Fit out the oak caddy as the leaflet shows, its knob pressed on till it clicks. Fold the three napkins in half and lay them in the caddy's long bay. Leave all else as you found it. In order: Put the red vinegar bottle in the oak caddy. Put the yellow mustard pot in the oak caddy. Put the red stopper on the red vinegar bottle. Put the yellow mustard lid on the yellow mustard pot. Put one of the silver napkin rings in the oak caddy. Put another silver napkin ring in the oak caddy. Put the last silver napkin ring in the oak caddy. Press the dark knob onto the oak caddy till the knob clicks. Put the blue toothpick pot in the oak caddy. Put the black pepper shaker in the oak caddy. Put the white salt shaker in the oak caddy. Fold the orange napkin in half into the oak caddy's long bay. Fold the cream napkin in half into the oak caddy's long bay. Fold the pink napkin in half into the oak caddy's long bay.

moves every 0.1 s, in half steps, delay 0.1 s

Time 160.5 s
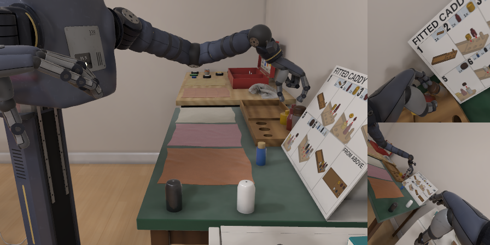C517 R456532361543587525575450544096t515488623i521606624m504606625r487607622l472604602e344504359 L583563510500600500400500505040t515479624i524424625m506425625r490460565l479461559e507533572

L433502473
L437506459498504501500t500505501m500498501
L448510444500508503500
L460514435501510502500
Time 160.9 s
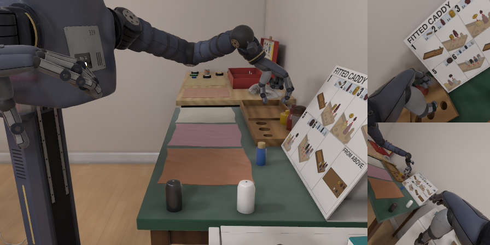C517 R456532361543587525575450544096t515488623i521606624m504606625r487607622l472604602e344504359 L569563504501600500400501506043t515482624i524424626m506424625r490460566l479461560e505533575

L469514431500510500500
L470516430500510500500e522526456
L472516429500510500500
L472516429500510500500
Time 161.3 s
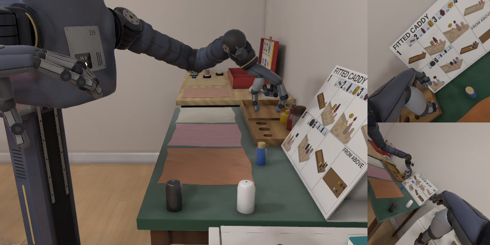C517 R456532360543587525575450544096t515488623i521606624m504606625r487607622l472604602e344504359 L561567490500600500401500513044t515483625i524424626m506424626r490460566l479461560e509539567

L472524431498510501500
L475534436500510500500
L481550451500508500500
L488560467
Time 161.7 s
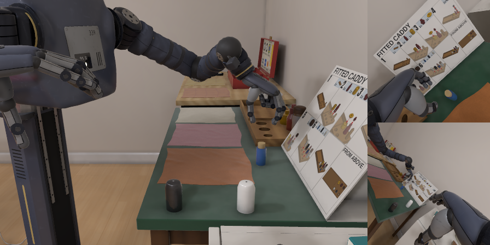C517 R456532360543587525575450544096t515488623i521606624m504606625r487607622l472604602e344504359 L555572475500600500402500520044t515483625i524424626m506424626r490460566l479461560e512546556

L494562482
L497556490
L498546494
L499536496
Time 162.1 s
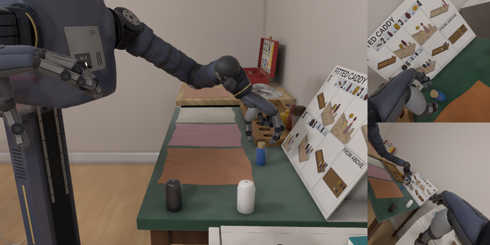C517 R456532360543587525575450544096t515488623i521606624m504606625r487607622l472604602e344504359 L554584470500600500402500522044t515483625i524424626m506424626r490460566l479461560e510552553

L500526497
L500514500e500500500
L500506500e503496500
hold
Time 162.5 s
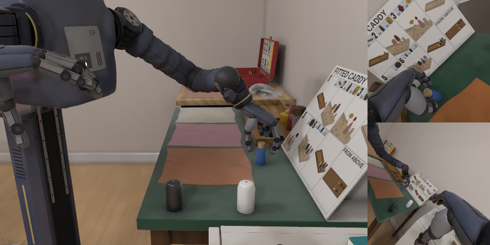C517 R456532360543587525575450544096t515488623i521606624m504606625r487607622l472604602e344504359 L553590469500600500402500522044t515483625i524424626m506424626r490460566l479461560e508553552

hold
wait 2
Lt500494500i500507500m500505500
hold
Lt500494500i500507500m500505500
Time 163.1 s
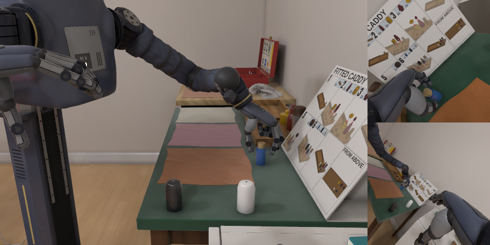C517 R456532360543587525575450544096t515488623i521606624m504606625r487607622l472604602e344504359 L554590469500600500402500522038t515480625i524428626m506426626r490460566l479461560e509553553

Lt500495500i500507500m500506500
Lt500495500i500507500m500505500
Lt500495500i500507500m500506500
Lt500498500i500507500m500506500
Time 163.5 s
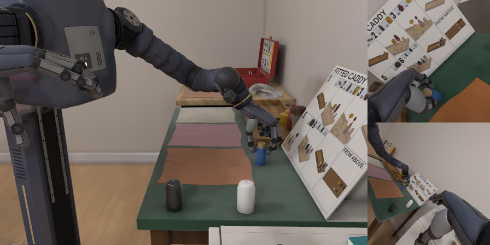C517 R456532360543587525575450544096t515488623i521606624m504606625r487607622l472604602e344504359 L554590469500600500402500522025t515474625i524436626m506433626r490460566l479461560e509553553

Lt500500499i500502499m500506500
Lt500497499i500504498m500501499
Lt501490498i499506498m500501499l500500499
Lt501484497i499508498m500503498r500500497l501500497
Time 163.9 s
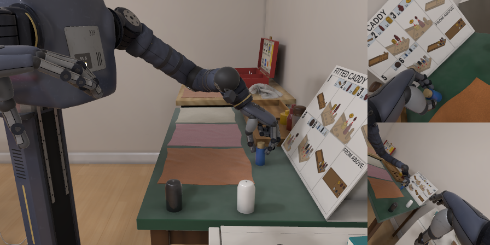C517 R456532360543587525575450544096t515488623i521606624m504606625r487607622l472604602e344504359 L554590469500600500402500522023t515476625i524439626m506437625r490460566l479461560e509553553

Lt501486497
Lm500505498r500500497
Lr500500497l501500497
Li498508498
hold
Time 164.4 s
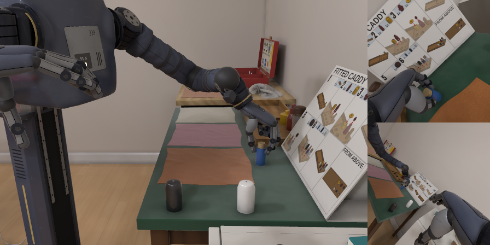C517 R456532360543587525575450544096t515488623i521606624m504606625r487607622l472604602e344504359 L554590469500600500402500522021t515473625i525439626m506436625r490460562l479461556e509553553

Lt502487497r500500497l500500498
L500498500
L500492500
L500484500r499499498l500499498
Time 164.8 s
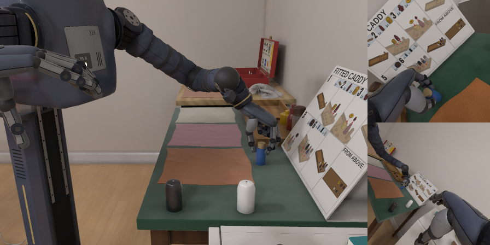C517 R456532360543587525575450544096t515488623i521606624m504606625r487607622l472604602e344504359 L554590469500600500402500522021t515473625i524439626m506437625r491460559l479461553e509553553

L500474500
L500464500
L500454503r500499499l500499499
L505450514500498500500
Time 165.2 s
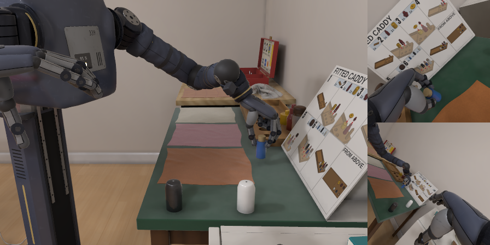C517 R456532360543587525575450544096t515488623i521606624m504606625r487607622l472604602e344504359 L554584469500600500402500522021t515473625i524439626m506437625r490460557l479460552e510552552

L512452533500496500500
L519466553500494500500t503487497r500498499l500499500
L524484567500492500500
L524496572501490502500
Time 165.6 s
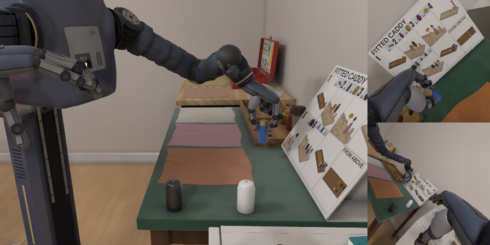C517 R456532360543587525575450544096t515488623i521606624m504606625r487607622l472604602e344504359 L557575477500600500402500518021t515473625i524439626m506437625r490458556l478458551e511547557

L525500574501490502500e480466557
L526500573500492500500
L525498574500492500500
L524498572500492500500i498509497
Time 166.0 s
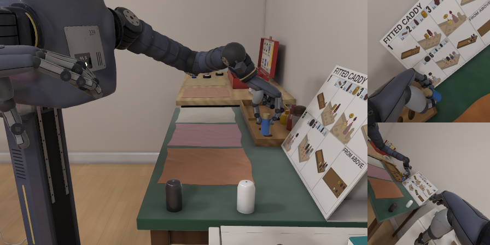C517 R456532360543587525575450544096t515488623i521606624m504606625r487607622l472604602e344504359 L562575493500600500401500512021t516473625i524439626m506437625r490457556l478458551e506540569

L525498571500492500500
L523502565500492500500t501486496
L519508556500492500500
L513518538t501485496
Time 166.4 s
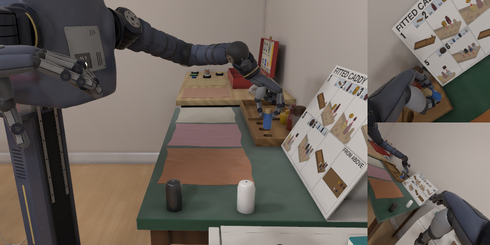C517 R456532361543587525575450544096t515488623i521606624m504606625r487607622l472604602e344504359 L567576508500600500400500506021t515473625i524439626m506437625r490457556l478458551e501533578

L506526518t502485496m500505498
L501526504
L500518500
L500510500
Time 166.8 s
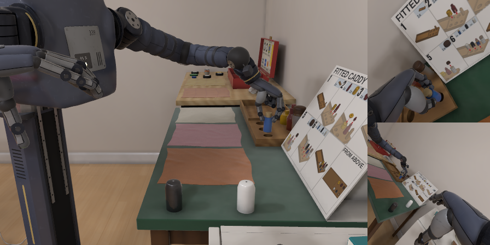C517 R456532361543587525575450544096t515488623i521606624m504606625r487607622l472604602e344504359 L568580511499600500400499505021t515473624i524439626m507437625r490457556l478458551e499532581

L500504500
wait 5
L500500500
L502502499
L502506496
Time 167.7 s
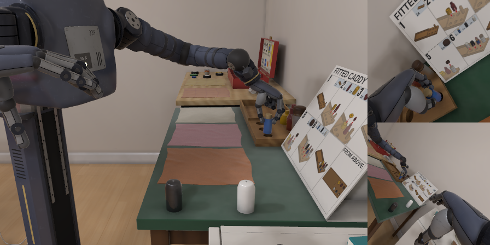C517 R456532361543587525575450544096t515488623i521606624m504606625r487607622l472604602e344504359 L568581511500600500400500505021t515473624i524439626m507437625r490457556l478458551e498533580

L502508496
L502510499
L500510500
L500510500
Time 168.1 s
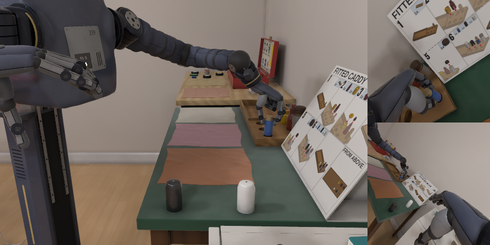C517 R456532360543587525575450544096t515488623i521606624m504606625r487607622l472604602e344504359 L569583511500600500400500505021t515473624i524439626m507437625r490457556l478458551e499534580

L500510500
L500510500
L500508500
L500508500
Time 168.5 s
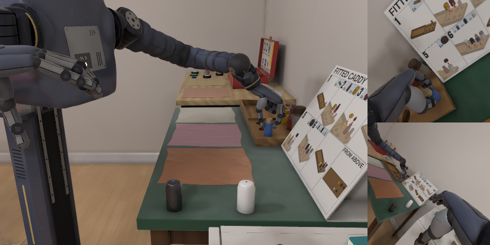C517 R456532360543587525575450544096t515488623i521606624m504606625r487607622l472604602e344504359 L569585511499600500400499505021t515473624i524439626m507437625r490457556l478458551e499535579

L498510501
L498510501
L500508500
hold
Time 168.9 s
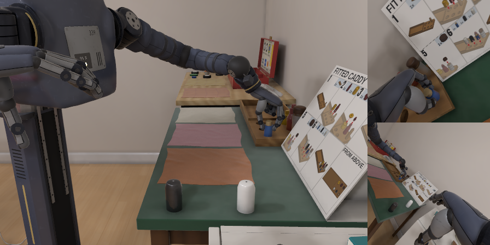C517 R456532360543587525575450544096t515488623i521606624m504606625r487607622l472604602e344504359 L568587511500600500400500505021t515473624i524439626m507437625r490457556l478458551e498535579

L500502500
hold
hold
Lt502489498i499507498m499504499
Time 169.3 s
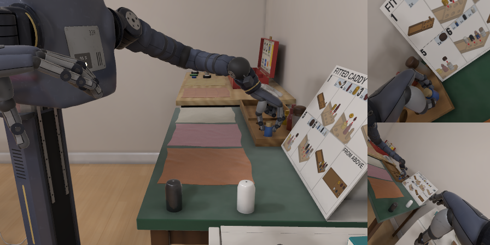C517 R456532360543587525575450544096t515488623i521606624m504606625r487607622l472604602e344504359 L568588511500600500400500505021t515473624i524439626m507437625r490457556l478458551e498535579

Lt501496499i500502499m500501499
Lt500501500i500499500m500499500
Lt500502500i500498500m501498500
Lt500503500i499497500m500497500
Lt500504500i500496500m500496500
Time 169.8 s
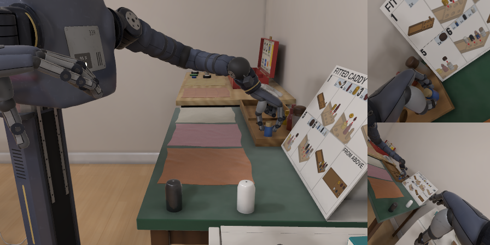C517 R456532360543587525575450544096t515488623i521606624m504606625r487607622l472604602e344504359 L568588511500600500400500505025t515476625i525437626m507435625r490457556l478458551e498535579

Lt500510499i499485499m500488500r500500503l501502502
Lt500512500i500483499m500485500r500501504l500501503
Lt500508500r500502507l501502506
Lr500501504l500501504
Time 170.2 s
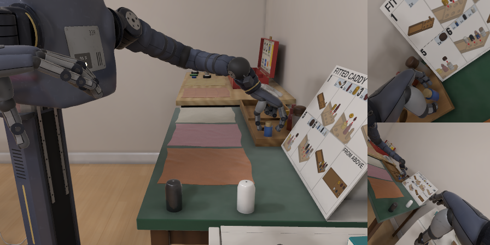C517 R456532360543587525575450544096t515488623i521606624m504606625r487607622l472604602e344504359 L568588511500600500400500505050t515486624i524421625m507422625r490458559l478460553e498535579

Lr500499503
Lr500500502l500500502
hold
Lr500500502
Lr500500502l501500501
Lr500501501
Lr500501501l500500501
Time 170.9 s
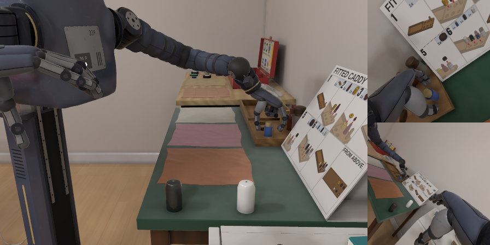C517 R456532360543587525575450544096t515488623i521606624m504606625r487607622l472604602e344504359 L568588511500600500400500505055t515488624i524418625m507418625r490459565l479461559e498536579

L500496500
L500490500
L500482500
L500476500
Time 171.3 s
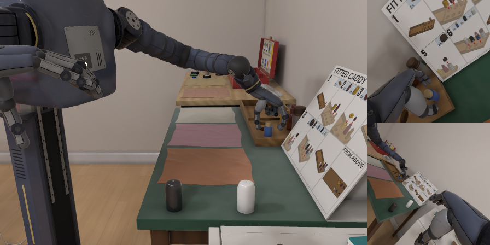C517 R456532361543587525575450544096t515488623i521606624m504606625r487607622l472604602e344504359 L569587511500600500400500505055t515488624i524418625m507418625r490460566l478461559e498535579

L500466500
L500460500
L500464500
L500472500
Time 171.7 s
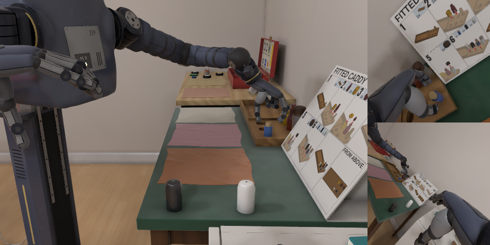C517 R456532360543587525575450544096t515488623i521606624m504606625r487607622l472604602e344504359 L569579511500600500400500505055t515488624i524418625m507418625r490460566l478461559e499533580

L500480500
L500486500
hold
hold
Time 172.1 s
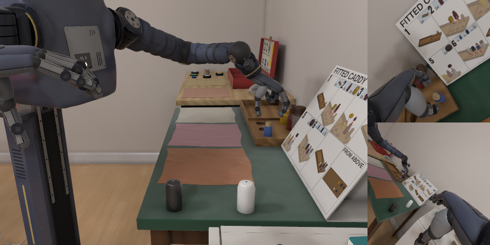C517 R456532361543587525575450544096t515488623i521606624m504606625r487607622l472604602e344504359 L569575511500600500400500505055t515488624i524418625m507418625r490460566l478461559e499532580

hold
L496500498
L491496494
L482494489500502500500
L474490485500504500500
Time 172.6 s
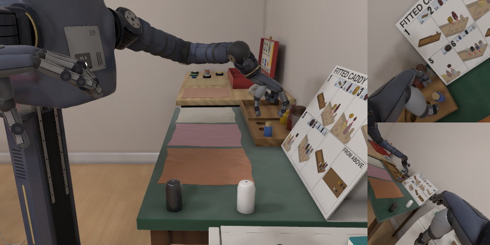C517 R456532361543587525575450544096t515488623i521606624m504606625r487607622l472604602e344504359 L568575510499600500400499505055t515488624i524418625m507418625r490460566l478461559e499532580

L463486477500506500500
L455484473500506500500
L448482464500508500500
L445484456500510500500e510504490
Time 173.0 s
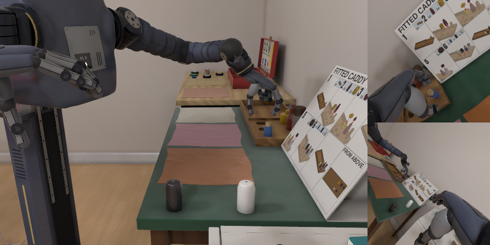C517 R456532361543587525575450544096t515488623i521606624m504606625r487607622l472604602e344504359 L560572506500600500400500508055t515488624i524418625m507418625r490460566l478461559e499531580

L444486447500512500500
L447490442500514500500
L451494437500514500500
L455496436500514500500
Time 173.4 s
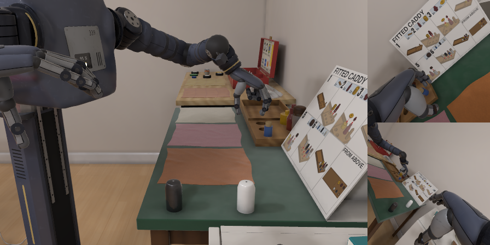C517 R456532361543587525575450544096t515488623i521606624m504606625r487607622l472604602e344504359 L548569495500600500401500517055t515488624i524418625m507418625r490460566l478461559e502534576

L454498435500514503500
L456498433500514503500
L456498433500514500500
L454498435500514500500
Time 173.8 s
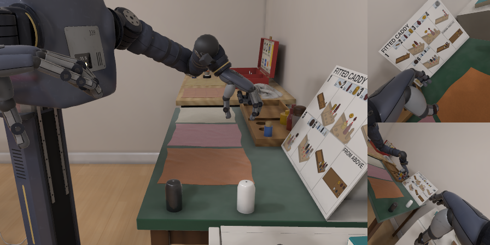C517 R456532361543587525575450544096t515488623i521606624m504606625r487607622l472604602e344504359 L539569481500600500404500527055t515488624i524418625m507418625r490460566l478461559e508543565

L454496435500514500500
L454498435500514500500
L456498433500514500500
L456498433500514500500e518516430
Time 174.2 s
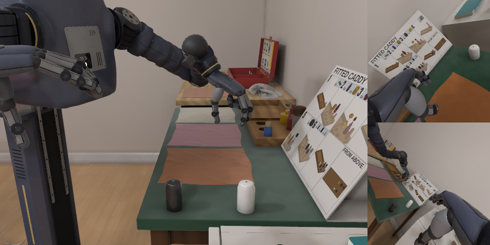C517 R456532361543587525575450544096t515488623i521606624m504606625r487607622l472604602e344504359 L529568466500600500407500537055t515488624i524418625m507418625r490460566l478461559e512550551

L455496436500514500500e516512428
L455498436500514500500e511514427
L454498435498514501500e507514425
L456496433498514501500e504510425
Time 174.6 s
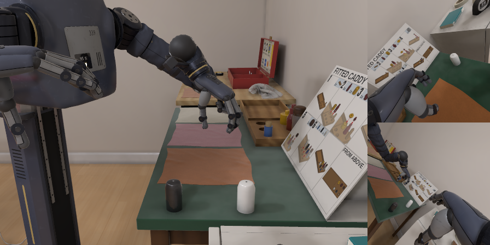C517 R456532360543587525575450544096t515488623i521606624m504606625r487607622l472604602e344504359 L519568452500600500411500546055t515488624i524418625m507418625r490460566l478461559e515553535

L454498435500514500500e502508426
L454498435500514500500e498504427
L455498436500514500500e496502428
L455498436500514500500
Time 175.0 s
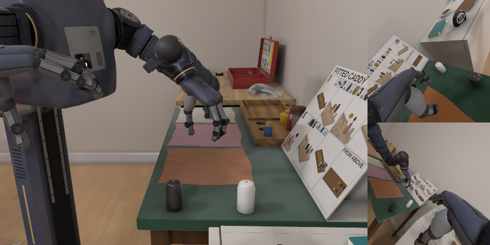C517 R456532360543587525575450544096t515488623i521606624m504606625r487607622l472604602e344504359 L510567438500600500417500555055t515488624i524418625m507418625r490460566l478461559e516555519

L456498433500514500500
L456498433498512501500e497486435
L458510437498512501500e509470448
L463526443500512500500e512466459
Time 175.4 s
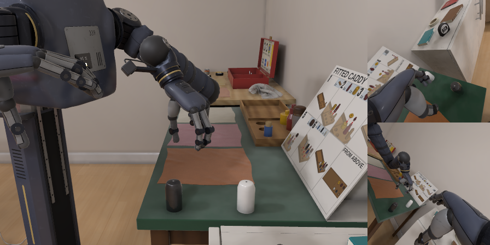C517 R456532360543587525575450544096t515488623i521606624m504606625r487607622l472604602e344504359 L500567423500600500423500563055t515488624i524418625m507418625r490460566l478461559e515554503

L472548456e499490476
L483562468e488514491
L490564480
L494558489
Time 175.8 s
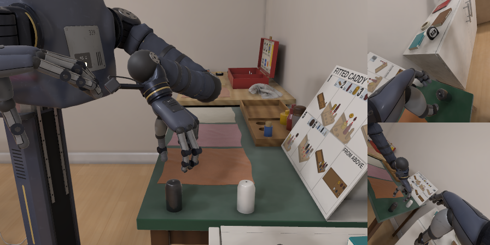C517 R456532360543587525575450544096t515488623i521606624m504606625r487607622l472604602e344504359 L494576413500600501426499567055t515488624i524418625m507418625r490460566l478461559e515551497

L498548494
L500540500
L501526502
L500516503
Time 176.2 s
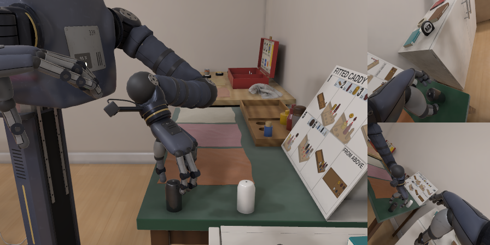C517 R456532360543587525575450544096t515488623i521606624m504606625r487607622l472604602e344504359 L493587411500600501426500567055t515488624i524418625m507418625r490460566l478461559e512555498

L500506500
hold
hold
hold
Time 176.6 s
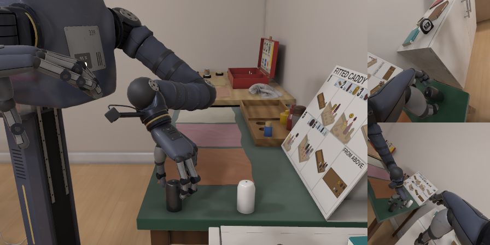C517 R456532360543587525575450544096t515488623i521606624m504606625r487607622l472604602e344504359 L493589412500600500426500567055t515488624i524418625m507418625r490460566l478461559e512556499

hold
Lt500495500i500505500m500505500
hold
Lt500495500i500505500m500505500
Lt500496500i500505500m500505500
Lt500496500i500505500m500505500
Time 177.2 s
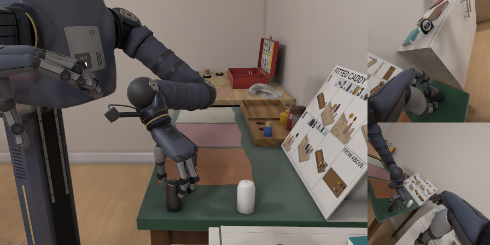C517 R456532360543587525575450544096t515488623i521606624m504606625r487607622l472604602e344504359 L493589412500600500426500567045t515483625i524423625m507424625r490460566l478461559e512556499

Lt500496500i500505500m500505500
Lt500496500i500505500m500505500
Lt500501500i500504500m500505500
Lt500501500i500504500m500505500
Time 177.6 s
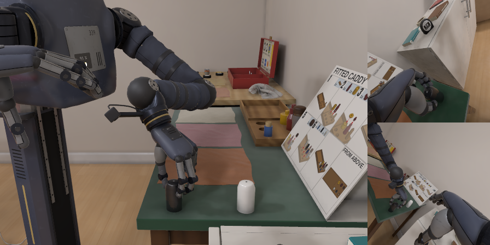C517 R456532360543587525575450544096t515488623i521606624m504606625r487607622l472604602e344504359 L493589412500600500426500567035t515479625i524430625m507430625r490460566l478461559e512556499

Li500505500m499500500
Lm500499500
Lt500497500i499500500m500501500
Lt500491499i499502499m500504499r500500499l501500499
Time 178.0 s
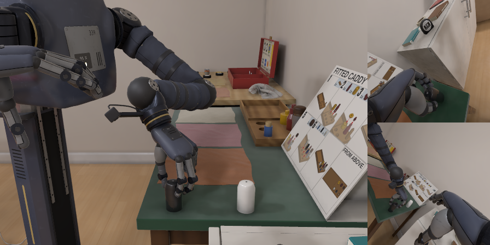C517 R456532360543587525575450544096t515488623i521606624m504606625r487607622l472604602e344504359 L493589412500600500426500567035t515482625i524433626m506431625r490460566l478461559e512556499

Lt501487497i499504498m500507498r500500497l501500497
Lt501488498i499505499
Lt501490498r500500497
Lr500500497l500500498
Ll500500498
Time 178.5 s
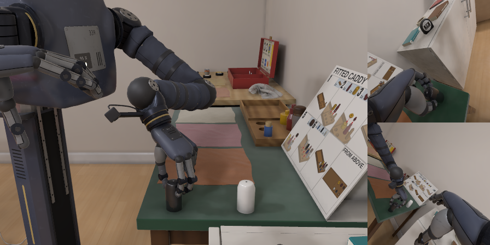C517 R456532360543587525575450544096t515488623i521606624m504606625r487607622l472604602e344504359 L493589412500600500426500567032t515479624i524432625m506433625r490460563l479461557e512556499

Lt500490498r500500497l500499498
Lr500500497l501499498
hold
L500496500r500499497l500499498
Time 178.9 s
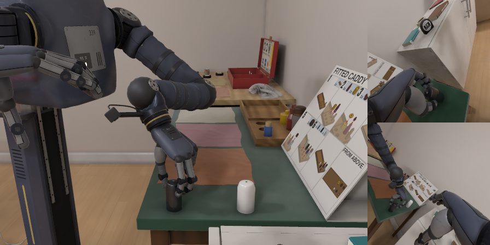C517 R456532360543587525575450544096t515488623i521606624m504606625r487607622l472604602e344504359 L493589412500600500426500567032t515479624i523433625m506433625r491460559l479460554e512556499

L500492500
L500482500
L500470500r499499499l500499499
L500458500
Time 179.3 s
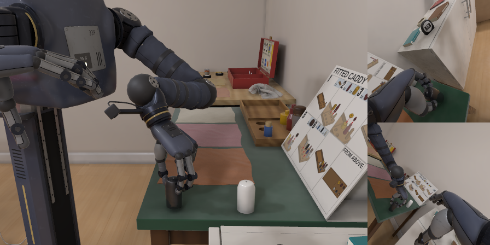C517 R456532360543587525575450544096t515488623i521606624m504606625r487607622l472604602e344504359 L493586412500600500426500567032t515479624i523433625m506433625r491459557l479459552e512556499

L500448500e514476485
L507442510500498500500t501488498i500506498r500498499
L516442528500494500500t501486497i500507498m500507497e523472508
L526456548500490500500i499507498e535462531
